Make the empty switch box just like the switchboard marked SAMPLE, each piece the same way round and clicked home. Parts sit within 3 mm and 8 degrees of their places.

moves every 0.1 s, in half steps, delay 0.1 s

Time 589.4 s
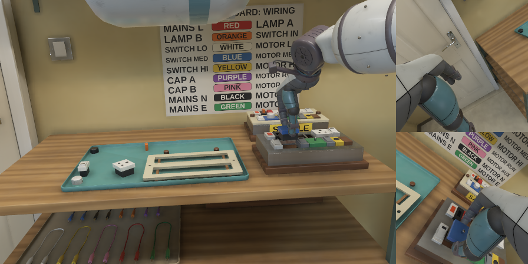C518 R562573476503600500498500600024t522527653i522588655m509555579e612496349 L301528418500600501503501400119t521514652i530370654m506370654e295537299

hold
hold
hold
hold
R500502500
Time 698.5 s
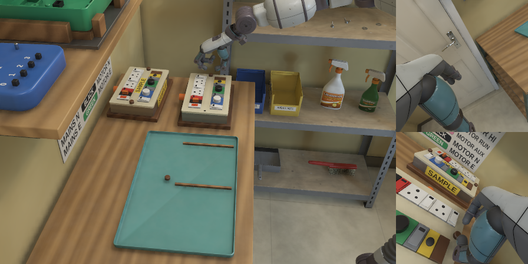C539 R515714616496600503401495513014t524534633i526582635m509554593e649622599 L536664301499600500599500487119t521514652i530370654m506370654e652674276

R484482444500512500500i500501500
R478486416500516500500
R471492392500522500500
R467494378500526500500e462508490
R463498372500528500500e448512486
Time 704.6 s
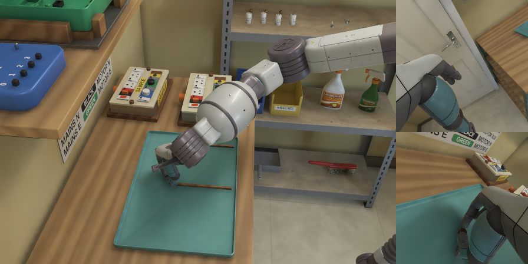C539 R477734481498600504459496591003t524540633i527572636m508555583e572655530 L536664301500600500599500487119t521514652i530370654m506370654e652674276

R502424510500498500500
R510414524500492500500e506454548
R522418556500480498500i501496498e526448586
R532430584500466498500t501504499m500500499e553448616
R543454608500458498500t501505498i501495497m500501498e577456634
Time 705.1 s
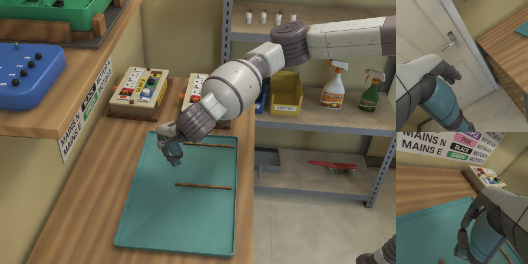C539 R482713493497600504444495583003t524540633i527572636m508555583e577645546 L536665300499600500599500487119t521514652i530370654m506370654e652674276

R547468616498454500500m500501497e595458634
R549484620498454498500t501506497i501494497m500501497e607462627
R549490620498454498500e615462617
R549494618498452500500e621464607
R549498620498452500500m500500499e624464597
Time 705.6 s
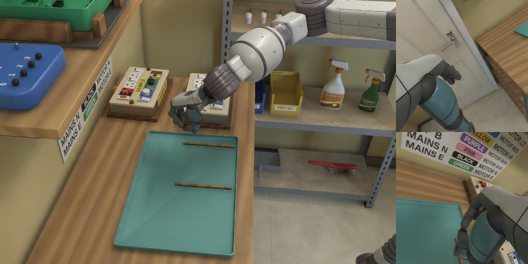C539 R493710520497600503418496557004t524540633i527572636m508556579e603635577 L536664301499600500599501487119t521514652i530370654m506370654e653674276

R549502620498452500500e624464583
R549504618498452500500e620464569
R545506610498456502500e608468555
R538514596498464502500e588474540
R528524572498472500500
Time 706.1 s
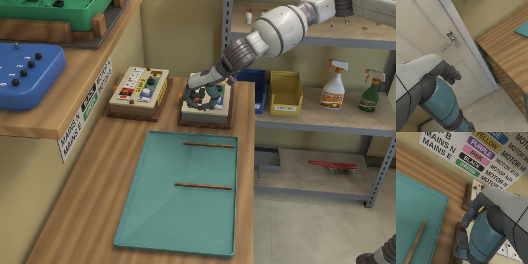C539 R505712549496600502402495520004t525540633i527572636m508556579e631627593 L536664301499600500599501487119t521514652i530370654m506370654e653674276

R518526552500480500500
R510532528500488500500
R504526514
R500514502t500506498
Rt500504499i501496498
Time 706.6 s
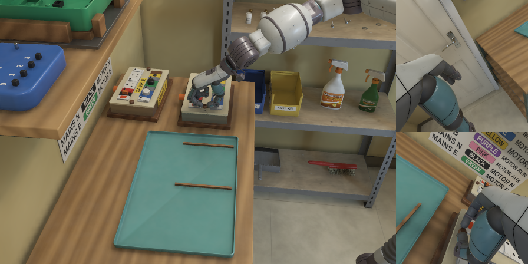C539 R507717554495600501401495513003t524540633i527572636m508556579e636627595 L536664301499600500599500487119t521514652i530370654m506370654e652674276

Rt500503499i501497499m500500502
Rm500499503
Rm500499504
R500502500i500497498
R498502498502500500500
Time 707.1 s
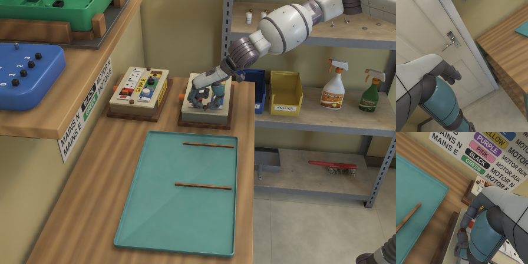C539 R507717554495600501401495513003t524540633i527572636m508555583e636627594 L536664301499600500599500487119t521514652i530370654m506370654e652674276

R498506498
R500508498
R502510502
R500510502
R500510500
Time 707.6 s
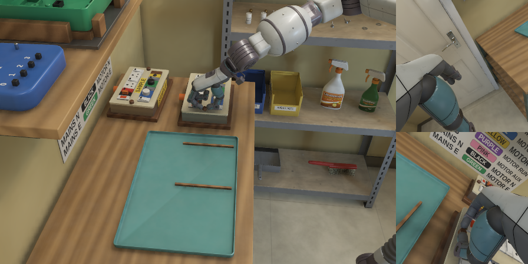C539 R507719554495600502401495513003t524539633i527571635m508555583e635628594 L536664301499600500599500487119t521514652i530370654m506370654e652674276

R500510500
hold
hold
hold
R500510500t501505498i501496498m500500499
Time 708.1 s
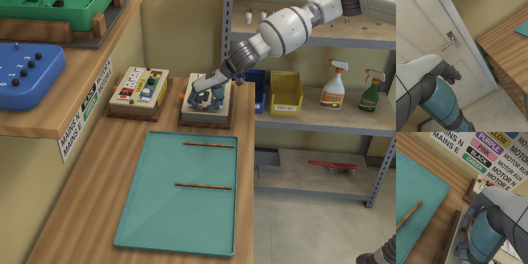C539 R507720554495600502401495513003t524540633i527572636m508555583e635628594 L536664301499600500599500487119t521514652i530370654m506370654e653674276

R500516500i501495498m500501498
R500520500m500501497
R500522502t501506499i501493498m500501497
R500520502i501493497
hold
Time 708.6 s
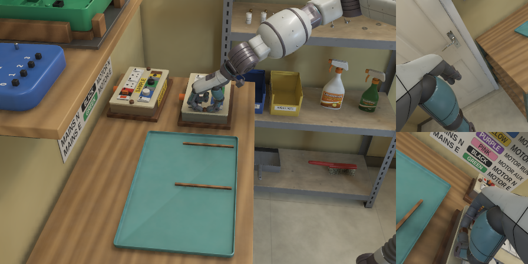C539 R507721554495600502401495513004t524539632i527572635m508556579e634629594 L536664300499600500599500487119t521514652i530370654m506370654e653674276

R500508502
R500498502
R500496502
hold
hold
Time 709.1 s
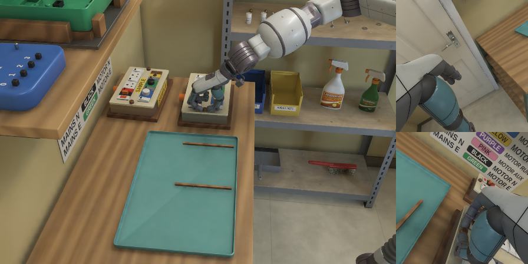C539 R507721554496600502401495513004t524540633i527572636m508556579e635628594 L536664301500600500599500487119t521514652i530370654m506370654e652674276

hold
R500508500
R500514500
R500522500
R500528500
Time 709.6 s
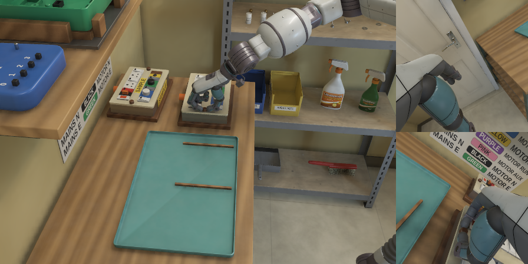C539 R507721554495600502401495513004t524540633i527572635m508556579e635629594 L536664300499600500599501487119t521514652i530370654m506370654e652674276

R500528500
R500524500
R500510500
R500498500
R500496500e498490502
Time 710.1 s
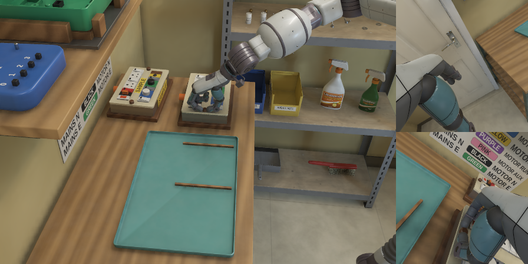C539 R507721554496600502401495513004t524539633i527572635m508556579e635629594 L536665301500600500599500487119t521514652i530370654m506370654e653674276

R500496500
hold
hold
R500498500t500505498i501495497
R500496500t500502499i500498499
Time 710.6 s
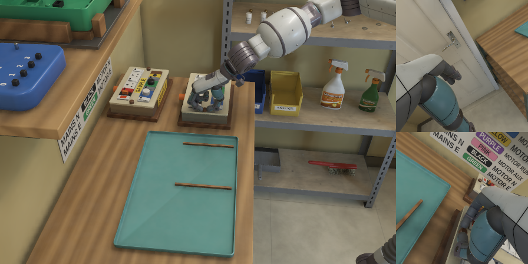C539 R507721554495600502401495513004t524540633i527572636m508556579e634628594 L536664301499600500599501487119t521514652i530370654m506370654e652674276

Rt500499500i500501500
R500496500
R500496500t500499500i500502500
R500492500t500497500i499505500m500499504
R500480500t500494500i499508500m500500507
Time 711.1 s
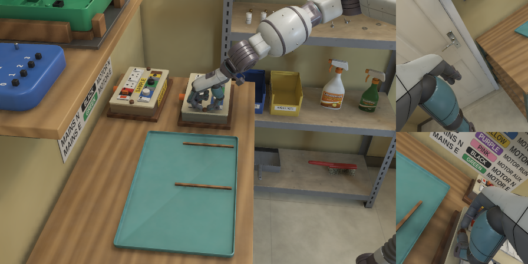C539 R507719554495600502401495513006t524538633i527574636m508556580e635627594 L536664301499600500599501487119t521514652i530370654m506370654e652674276

R500470500t500494500i499508499m500500507
R502476500t500497500m500500507
R502492498500500498500t501500500m500499506
Rt500501500i500501500m500499505
hold
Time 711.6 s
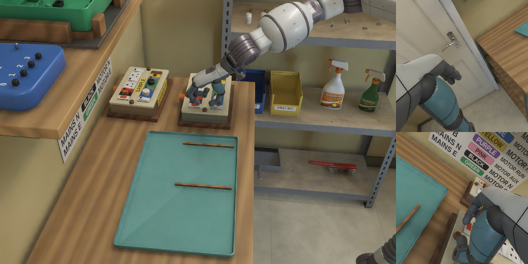C539 R507714554496600502401496513014t524534633i526582635m508555591e635626595 L536664301499600500599501487119t521514652i530370654m506370654e652674276

Rm500500502
hold
R500490500t500497500i499504500
R500472500t500493500i499507500
R502448500t500490502i499510501
